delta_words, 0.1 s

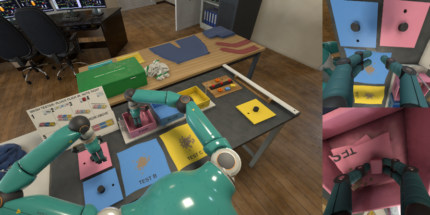R -217 806 671, 0 100 0, 18 0 -98, 26, tips 0 -22 145, 12 21 146, -12 21 146. L -344 685 379, 0 100 0, -42 0 91, 20, tips 0 19 145, 12 -18 147, -12 -18 146. Base. Camera 850, -6 71 70, 100 9 0

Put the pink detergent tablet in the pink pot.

R down 2 tipaway 0 open 9t500496500i500503500m500504501 L right 0 open 1t500501500i500500500m500500500 B500500500
